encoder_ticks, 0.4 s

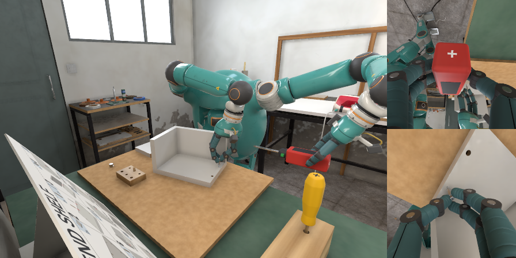R joints 141 3 -96 60 118 -93 132, 418 159 69, 0 -28 -96, 62 -75 22, 0, tips 0 -8 145, 12 7 147, -12 1 146. L joints 72 117 -56 95 -37 86 -10, 385 435 116, -9 -51 -86, 99 -16 0, 35, tips 0 26 145, 12 -27 146, -12 -27 146. Torso joints 392. Base. Camera 1002 434 391, -80 -51 -32, -54 84 -3
3647,2085,961,2728,3386,988,3551,0,0,-8,145,12,7,147,-12,1,146,2871,3379,1416,3133,1622,3030,1929,35,0,26,145,12,-27,146,-12,-27,146,392,0,0,2048

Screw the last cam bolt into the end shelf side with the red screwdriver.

3643,2074,943,2675,3443,977,3699,0,0,-4,143,12,2,145,-12,-1,145,2872,3380,1418,3132,1624,3033,1929,21,0,-4,132,12,-1,137,-12,1,135,392,0,0,2048
